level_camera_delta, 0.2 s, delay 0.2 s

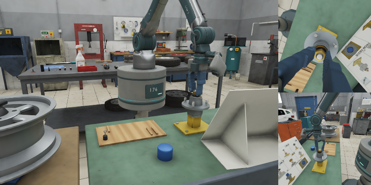R 272 231 828, 1 100 0, 47 0 -88, 26. Base. Camera 418, 0 27 96, 100 0 0

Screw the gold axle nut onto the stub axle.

R488500501501607500474
